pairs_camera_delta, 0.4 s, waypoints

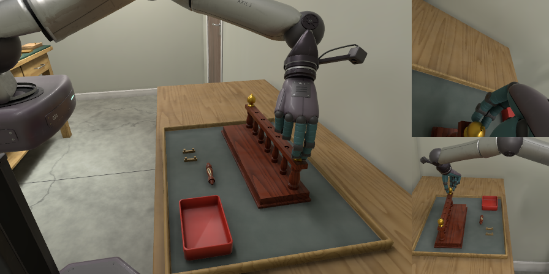R 189 23 525, 2 88 48, -25 47 -85, 24, tips 17 26 124, 23 66 125, 6 64 125, -10 43 56, -22 42 51. Base. Camera 1265, -2 -88 -48

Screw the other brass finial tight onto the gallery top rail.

position x=-1 y=+0 z=+1 rotation rx=-1.1 ry=-52.1 rz=-28.1 grip=+13 thumb thumb_x=-1 thumb_y=-5 thumb_z=+0 index index_x=+0 index_y=+7 index_z=+0 middle middle_x=+0 middle_y=+9 middle_z=+0 ring ring_x=+1 ring_y=-4 ring_z=+7 little little_x=+0 little_y=-2 little_z=+6 | base forward=+0 left=+0 turn_left=+0.0
